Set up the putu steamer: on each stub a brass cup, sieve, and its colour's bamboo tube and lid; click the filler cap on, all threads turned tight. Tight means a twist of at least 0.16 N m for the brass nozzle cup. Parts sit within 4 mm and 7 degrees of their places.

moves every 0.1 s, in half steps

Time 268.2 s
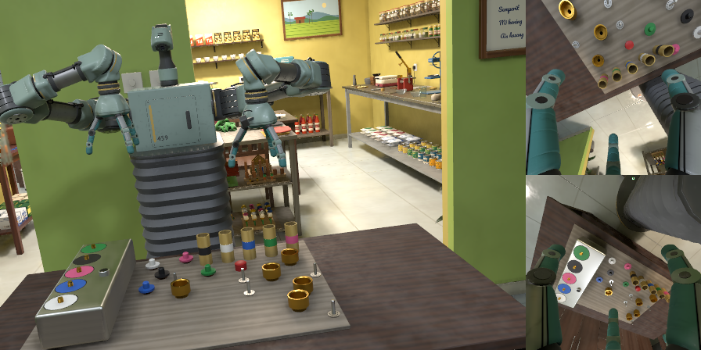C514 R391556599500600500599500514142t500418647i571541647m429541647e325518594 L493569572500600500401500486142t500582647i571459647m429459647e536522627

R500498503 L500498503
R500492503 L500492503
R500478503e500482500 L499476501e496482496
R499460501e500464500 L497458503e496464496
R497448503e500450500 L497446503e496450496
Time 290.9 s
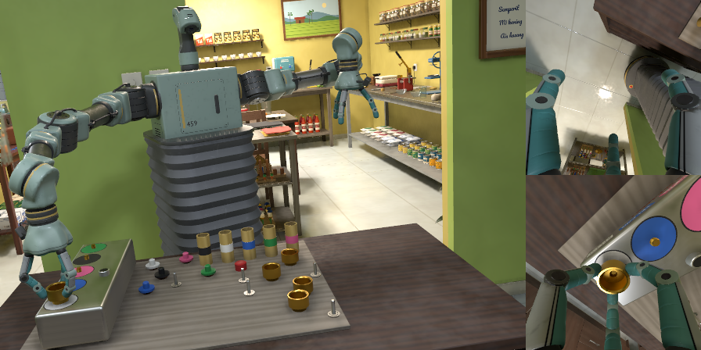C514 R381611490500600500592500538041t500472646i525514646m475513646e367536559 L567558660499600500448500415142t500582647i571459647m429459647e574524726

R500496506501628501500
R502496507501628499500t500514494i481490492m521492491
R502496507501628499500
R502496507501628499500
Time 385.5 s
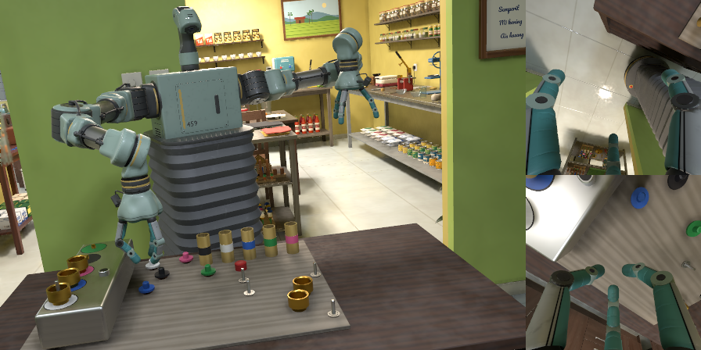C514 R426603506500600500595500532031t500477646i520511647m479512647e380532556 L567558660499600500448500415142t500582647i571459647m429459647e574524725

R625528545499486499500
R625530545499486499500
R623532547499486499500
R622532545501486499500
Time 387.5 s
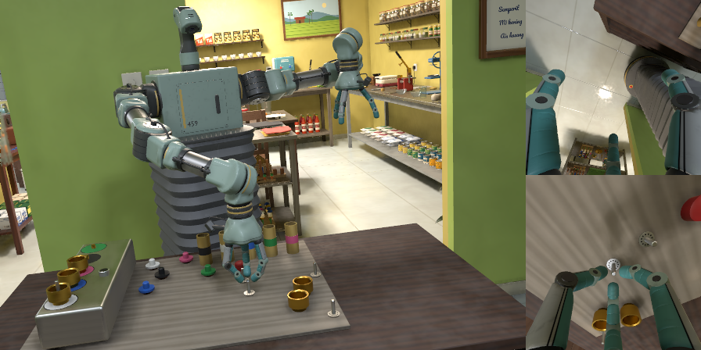C514 R478629523500600500585500553019t500482646i515509647m484509647e423549563 L568558660499600500448500415142t500582647i571459647m429459647e574524725

R496524502t500504500i496497500m505498500
R497516503t500504500i496497500m505498500
R497508503t500504500i495497500m505497500
Rt500504500i495497500m505497500
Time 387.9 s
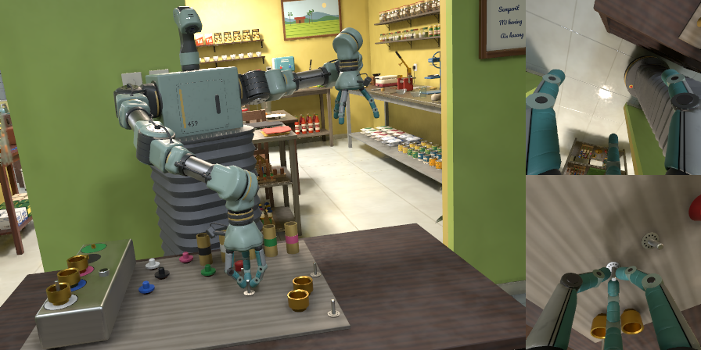C514 R479632523500600500585500553008t500487646i510506647m490506647e425551565 L568559660499600500448500415142t500582647i571459647m429459647e574524725

Rt500504501i495497500m505497500
Rt500504500i495497499m505497499
Rt500501499i496498498m503498498
Rt500504497i492496495m507496495
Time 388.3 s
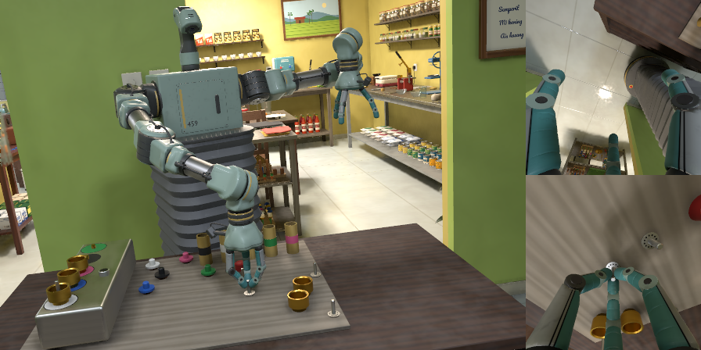C514 R479632523500600500585500553004t500489647i509505648m491505647e425551565 L568558660499600500448500415142t500582647i571459647m429459647e574524725

Rt500507495i488494492m511494492
R494496503t500509496m512494493
R493496502t500508496i489494493
hold
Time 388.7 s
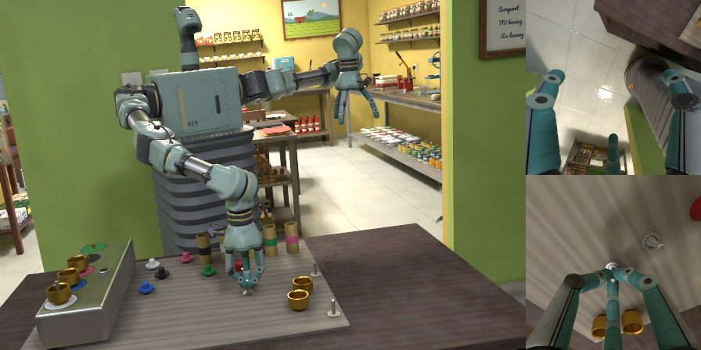C514 R478632523500600500585500553003t500490646i508504646m492504646e425551565 L568558660499600500448500415142t500582647i571459647m429459647e574524725

hold
hold
R492478503
R482458502500502500500
R453438497500504500500
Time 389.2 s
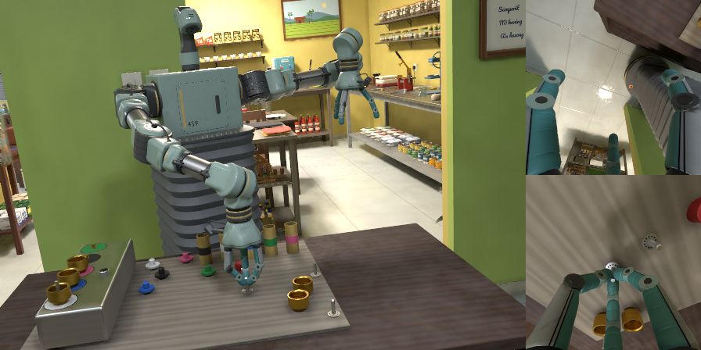C514 R477629523499600500585500553003t500490646i508504646m492504646e422549563 L568559660499600500448500415142t500582647i571459647m429459647e574524725

R422432493500506500500
R393432488500508500500
R379438486501508499500
R372444488501506499500
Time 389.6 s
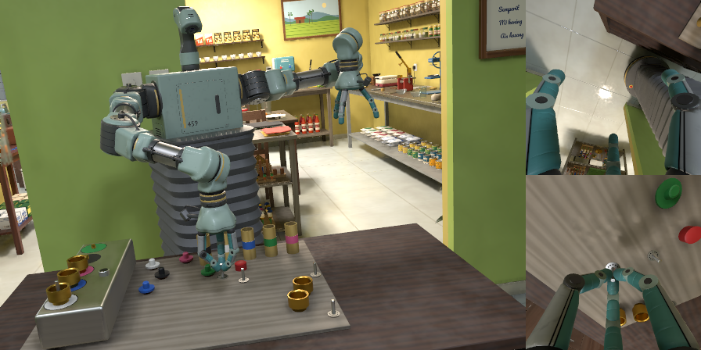C514 R461618521500600500587500549003t500490646i508504646m492504646e403541557 L567558660499600500448500415142t500582647i571459647m429459647e574524725

R371448486501506499500
R369452485500506500500e391460497
R369454485500506500500
R369454485500506500500
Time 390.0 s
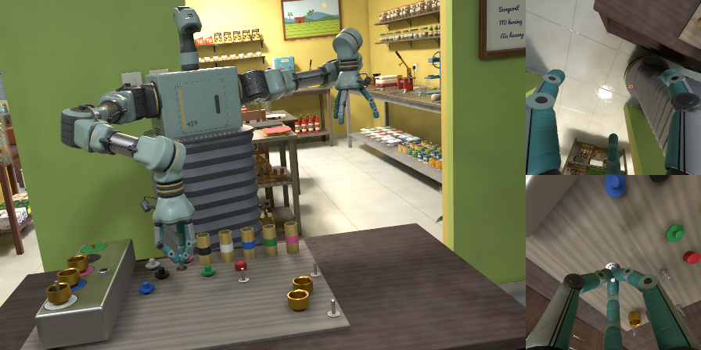C514 R439609518500600500589500546003t500490646i508504646m492504646e381534556 L568558660499600500448500415142t500582647i571459647m429459647e574524726

R368456486501508501500
R366456485501508501500
R366456485501508501500
R366458485500506500500
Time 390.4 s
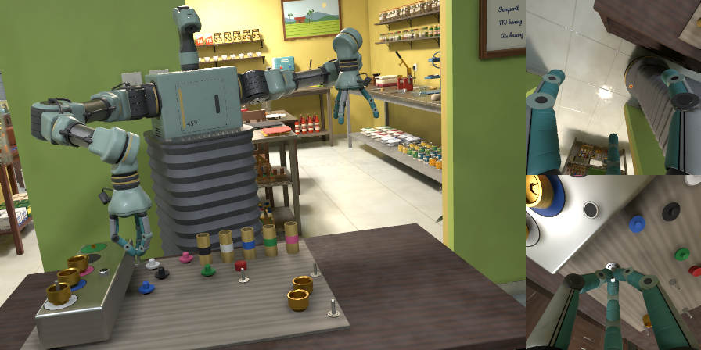C514 R415602515500600500591500542003t500490646i508504646m492504646e362529560 L567558660499600500448500415142t500582647i571459647m429459647e574524726

R369460485500506500500
R368464484500506500500
R369470485500508500500
R384484487500508500500
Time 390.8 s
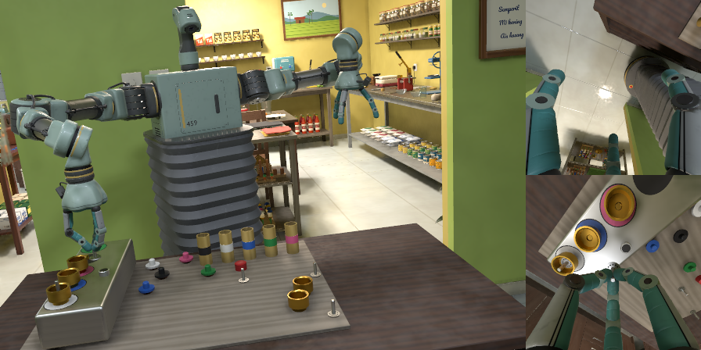C514 R392596512500600500592500538003t500490646i508504646m492504646e348526566 L567558660499600500448500415142t500582647i571459647m429459647e574524725

R402500491
R436516492501504501500
R467524497500504503500
R489518500
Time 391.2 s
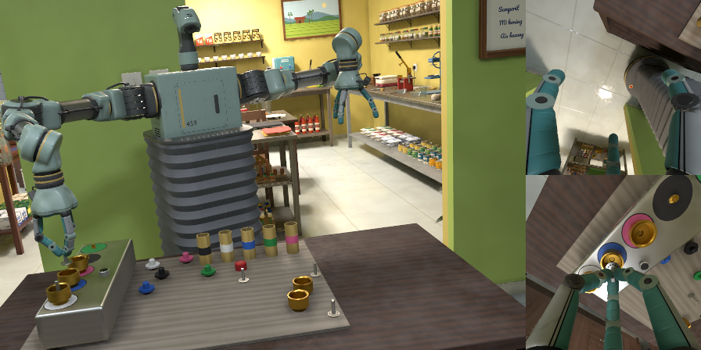C514 R379598510500600501594500535003t500490646i508504646m492504646e342527569 L567558660499600500448500415142t500582647i571459647m429459647e574524725

R499508501
hold
hold
hold
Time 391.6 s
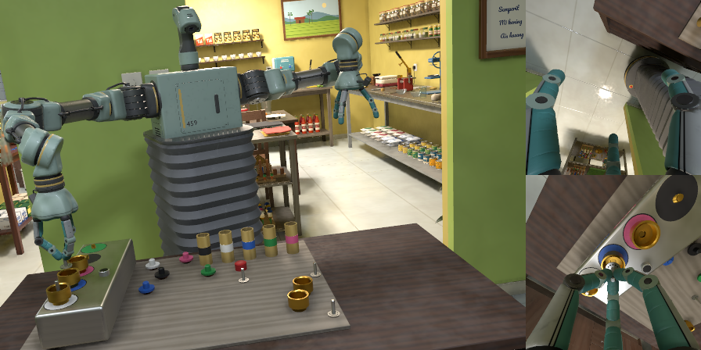C514 R379599510499600500594500534003t500490646i508504646m492504646e342527569 L567558660499600500448500415142t500582647i571459647m429459647e574524725

hold
hold
R501498501
R503498503
hold
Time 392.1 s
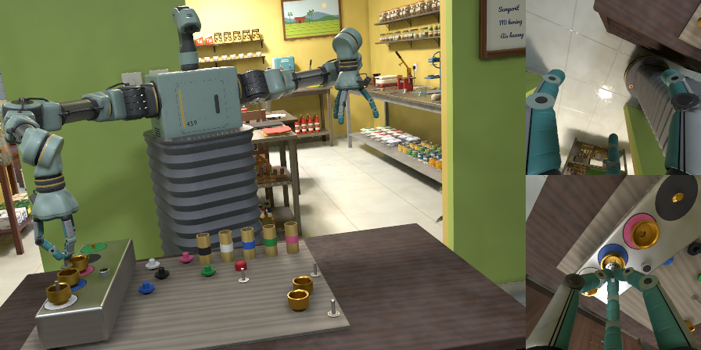C514 R379599510499600500594501534003t500490646i508504646m492504646e342527569 L567558660499600500448500415142t500582647i571459647m429459647e574524725

hold
hold
R499506501
R497518500
R499528499
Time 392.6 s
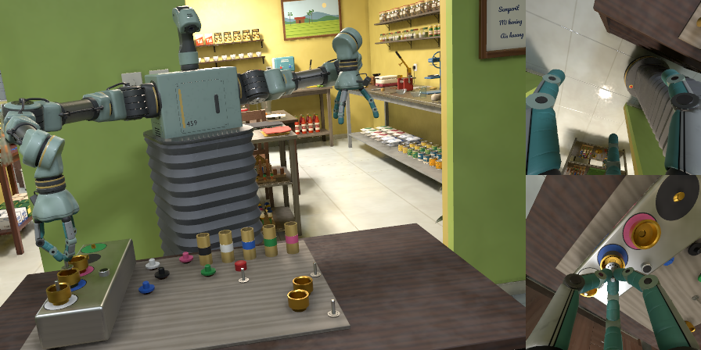C514 R379601510499600500594501534003t500490646i508504646m492504646e343528569 L567558660499600500448500415142t500582647i571459647m429459647e574524725

R500530500
R499526501
R499520504
R500512503499500499500
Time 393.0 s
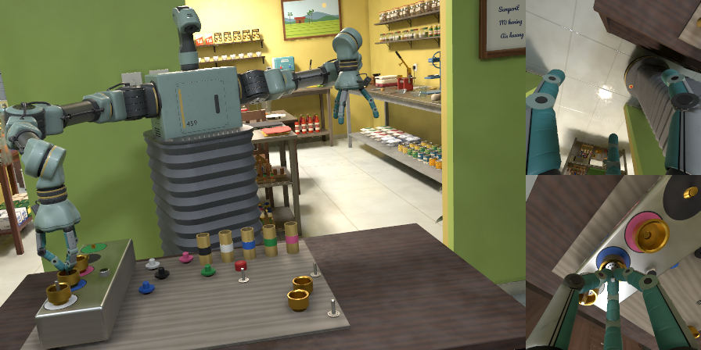C514 R379606510499600500594501535003t500490646i508504646m492504646e343530569 L567558660499600500448500415142t500582647i571459647m429459647e574524725

R500508503
hold
hold
Rt500508496i489495494m512495494
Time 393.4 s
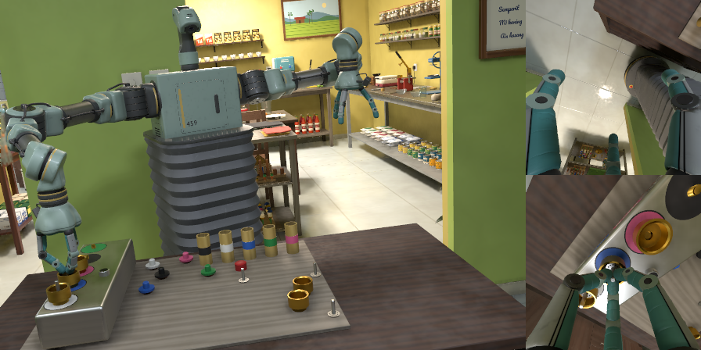C514 R379607510500600500594500535003t500490646i508504646m492504646e343531569 L567558660499600500448500415142t500582647i571459647m429459647e574524725

hold
hold
R499496501500504500500t500504498i494497497m506497497
R499496501500506500500t500499500i500499500m500499500
Rt500498500i501501500m499501500
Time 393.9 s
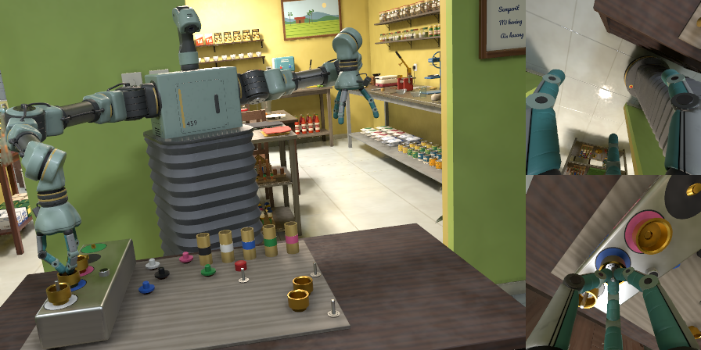C514 R379607510500600500594500533004t500489646i509504647m492505647e343531569 L567558660499600500448500415142t500582647i571459647m429459647e574524725

R500492503t500497500i502501500m498501500
R500478503500498500500t500497499i503502499m497502499
R500462503500494500500t500493500i508505499m492505499
R510446507500492500500t500491501i510506500m490506500
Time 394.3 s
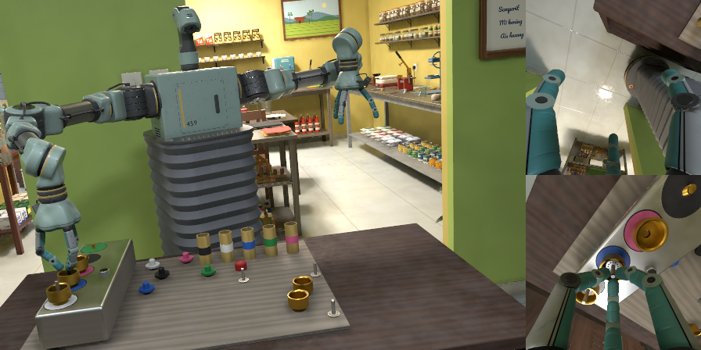C514 R379604510500600500594500533012t500485646i512506646m488506646e343530569 L567558660499600500448500415142t500582647i571459647m429459647e574524725

R524440512500492500500
R559454522500490500500t500495500
R589476531500488500500
R613498540500486500500e550492473
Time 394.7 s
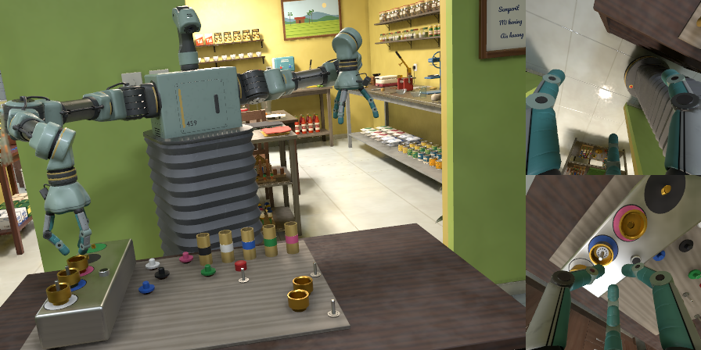C514 R388596513500600500592500539030t500477647i520511647m480511647e345526568 L567558660499600500448500415142t500582647i571459647m429459647e574524725

R622510542500486500500
R623520544500486500500
R623524544501488499500
R622528545501488499500
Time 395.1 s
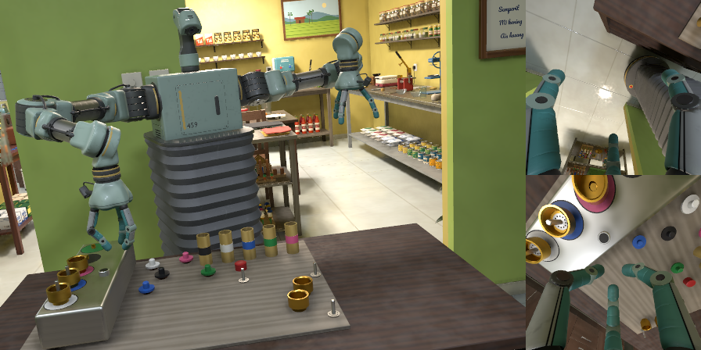C514 R410600520499600500589501547030t500476646i520511647m480511647e355527563 L567558660499600500448500415142t500582647i571459647m429459647e575525725

R622530545501486499500
R622528545500486500500
R622530545500486500500
R623530544499486499500
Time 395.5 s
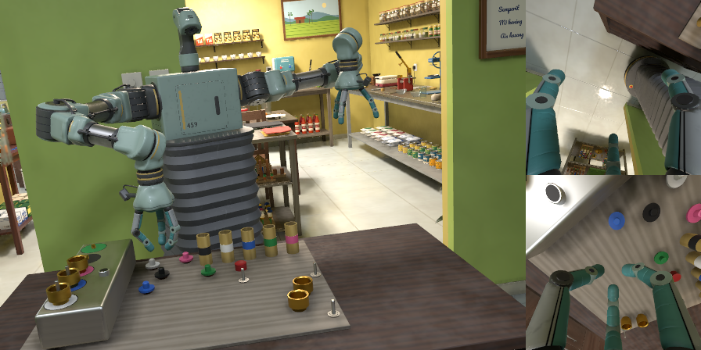C514 R432605527499600500584500554030t500476646i520511647m480511647e370530558 L567558660499600500448500415142t500582647i571459647m429459647e575525725

R622530542499486499500
R622530542500486497500
R619534542501486499500
R616538543500488500500
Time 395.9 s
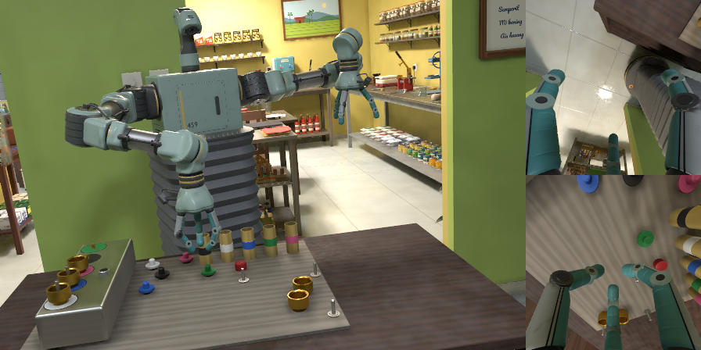C514 R454611535500600500579500561030t500476646i520511647m480511647e388535555 L568558660499600500448500415142t500582647i571459647m429459647e574525725

R610544540500486500500
R595548533499486499500
R573550527499486499500
R544546517499490499500
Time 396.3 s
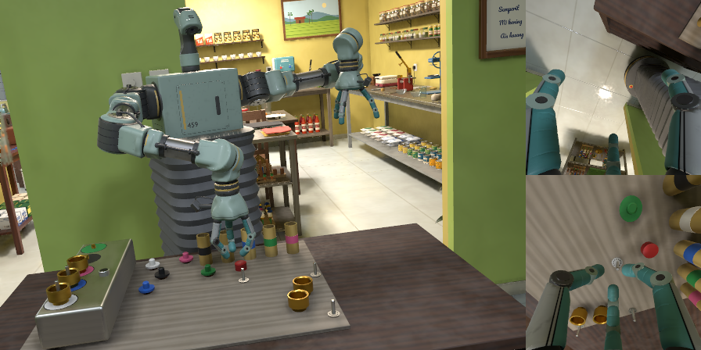C514 R472620541499600500574500567030t500476646i520511647m480511647e406541557 L568559660499600500448500415142t500582647i571459647m429459647e574525725

R519536509
R504522504501496499500
hold
hold
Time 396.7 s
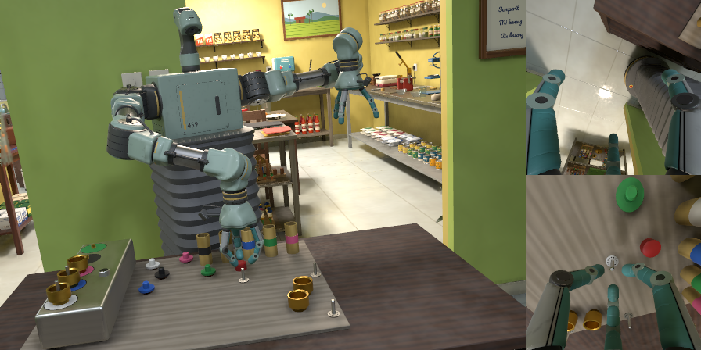C514 R475625542500600501572500570031t500476646i520511647m480511647e409545558 L567558660499600500448500415142t500582647i571459647m429459647e575525725

hold
hold
R496498502
R494498500
R493498499
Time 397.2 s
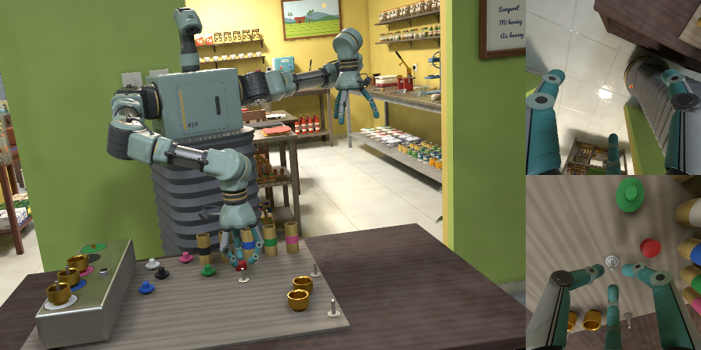C514 R475625542500600501572500570031t500476646i520511647m480511647e409545558 L568558660499600500448500415142t500582647i571459647m429459647e574525725

hold
hold
R496498502
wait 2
R497508500t500505500i495498500m505497500
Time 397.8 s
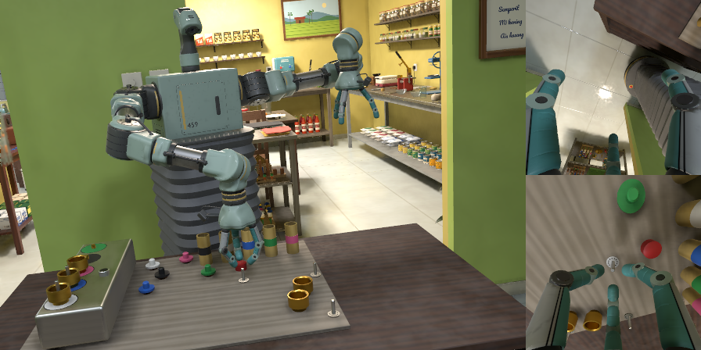C514 R474625542500600501572500570030t500476646i520511647m480511647e409545558 L568558660499600500448500415142t500582647i571459647m429459647e575525725

R497516500
R497526500i495497500m505497500
R497528500t500505500i495497499m505497499
R496524502i495497499m505497499
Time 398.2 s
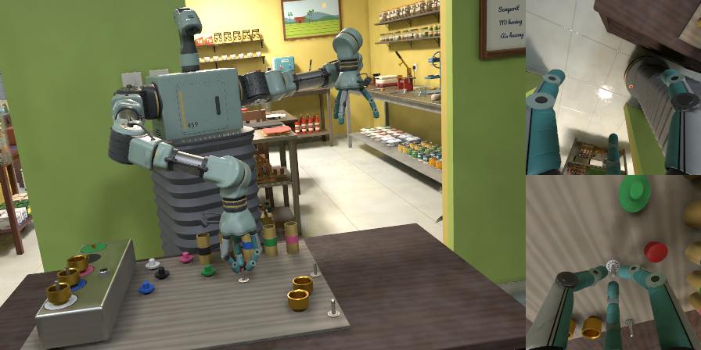C514 R474630541500600501572500570017t500483646i514508647m486508647e410548559 L568558660499600500448500415142t500582647i571459647m429459647e575525725

R496516502t500505500i495497500m505498500
Rt500505500i496498500m504498500
Rt500505500i496498500m504498500
R499498501t500505500i495498500m504497500
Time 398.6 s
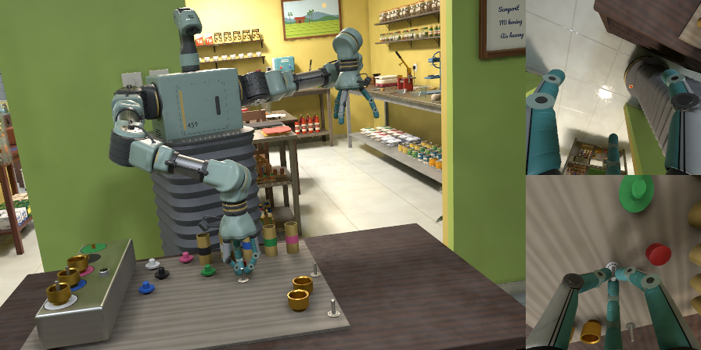C514 R474632541500600501572500570006t500489647i510506647m491505647e410549559 L568558660499600500448500415142t500582647i571459647m429459647e575525725

Rt500505500i496498500m504497500
Rt500502499i497498498m503498498
R497496500t500505497i493496495m507496495
R493480502499502499500t500508495i489493492m511494492
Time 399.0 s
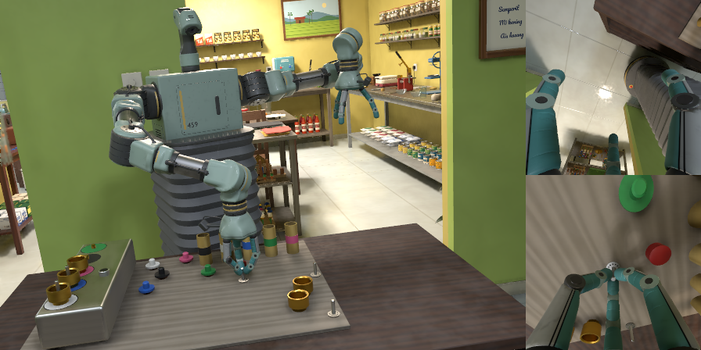C514 R474632541500600501572500570003t500490647i509505646m492504646e410549559 L568558660499600500448500415142t500582647i571459647m429459647e575525725

R484460499499504499500
R457440496500508500500i490494494
R425432493500510500500m510495494
R396432488500512500500
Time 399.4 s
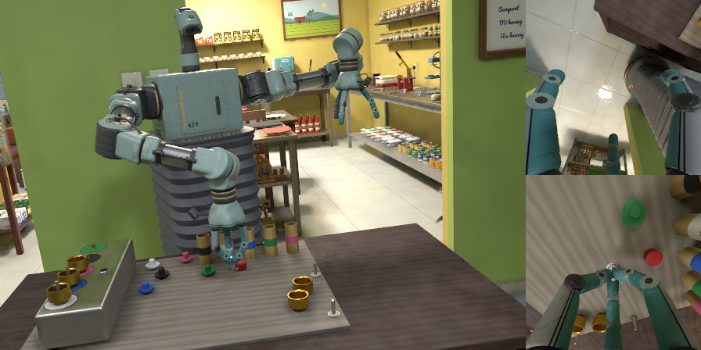C514 R468624541500600500574500567003t500490646i508505646m492504646e402544557 L568559660499600500448500415142t500582647i571459647m429459647e575525725

R381438487500510500500
R374444486501510501500
R371448486501512501500
R371452486500512500500
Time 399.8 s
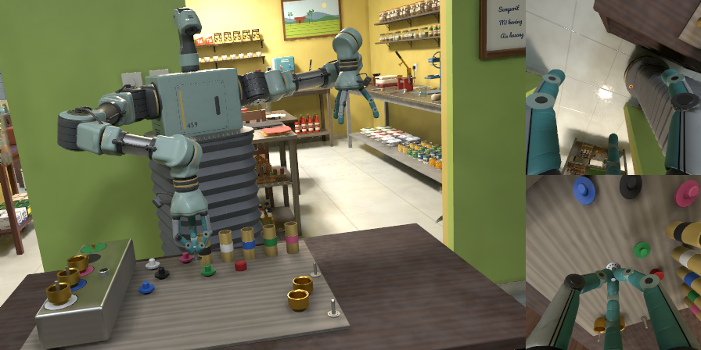C514 R444612538500600500579500561003t500490646i508505646m492504646e381536556 L567558660499600500448500415142t500582647i571459647m429459647e574525725

R371456486500512500500
R371456486500510500500
R368456486501512501500
R368456486501512501500
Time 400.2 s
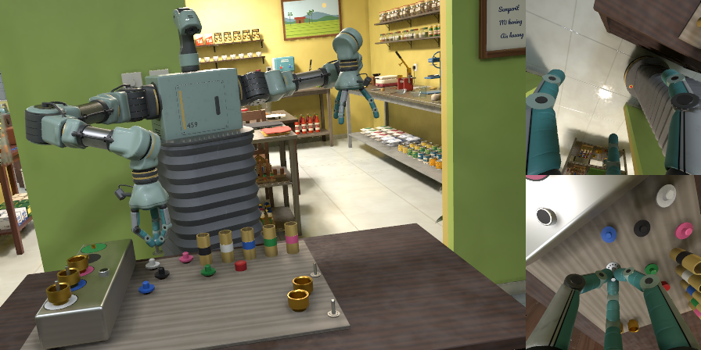C514 R421605535500600500583500555003t500490646i508505646m492504646e360531561 L567558660499600500448500415142t500582647i571459647m429459647e574525725

R369456485500512500500
R371458486500512500500
R371460486500512500500m510496495
R369464488501512501500
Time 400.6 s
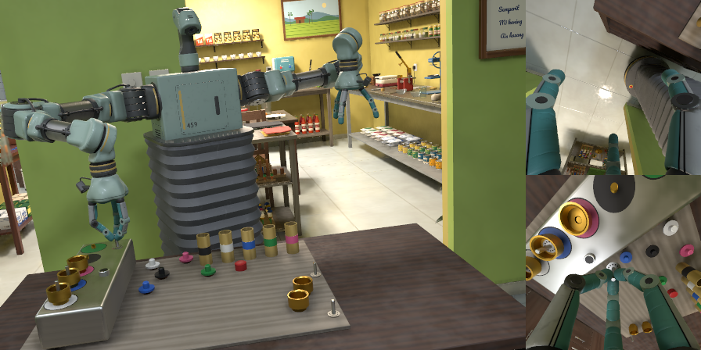C514 R398598532500600500587500549003t500490646i508505646m492504646e342528570 L567558660499600500448500415142t500582647i571459647m429459647e575525725

R372470485500510500500
R385484489500510500500e445490544
R405500491500510500500e460496534
R438516494501510501500e475506521
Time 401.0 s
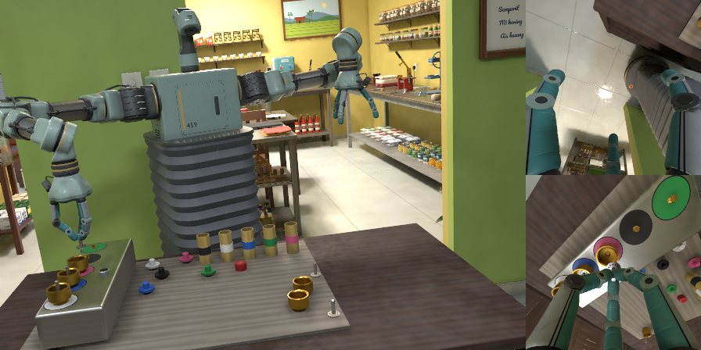C514 R379596530501600500590499543003t500490646i508505646m492505646e330526579 L567558660499600500448500415142t500582647i571459647m429459647e575525725

R467524497e490514507
R489518500499504501500e500510500
Re501504499
hold
